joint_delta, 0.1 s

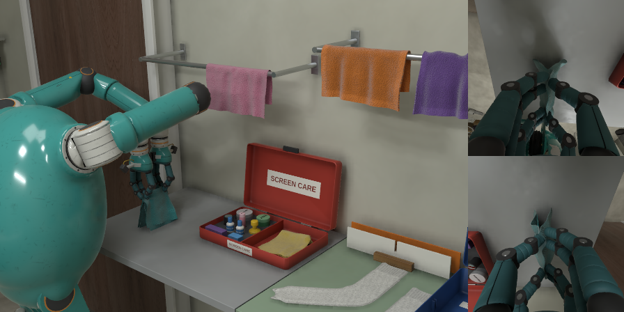R joints 109 35 -99 113 92 -64 4, 352 0 121, 4 1 -100, -9 100 0, 0, tips 0 -10 146, 12 6 146, -12 4 148. L joints 109 33 -102 92 -74 64 -10, 435 5 121, -4 -1 -100, 9 -100 0, 0, tips 0 12 145, 12 -4 146, -12 -4 147. Torso joints 478. Base. Camera -823 -1491 846, 70 64 -31, 67 -74 -4

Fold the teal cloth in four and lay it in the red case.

R504517512511515491411500t500524487i500484492m500480490 L514516499518510500575501t500478489i500515492m500518490 B500500500
